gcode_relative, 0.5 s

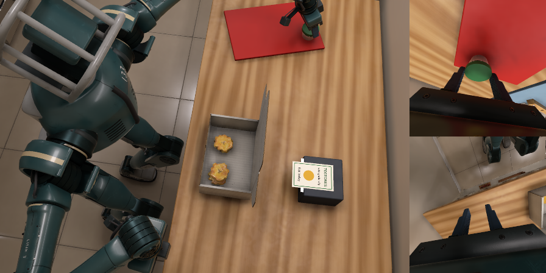R 331 -330 170, 1 0 -100, 0 100 0, 35. L 586 535 57, 31 21 -93, -56 83 0, 58. Base. Camera 478 -412 1098, -11 39 -91, 96 28 0

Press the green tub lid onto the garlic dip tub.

T2 G91 G1 X0.1 Y0.1 Z-12.0 A0.0 B0.0 C0.0 S48.3
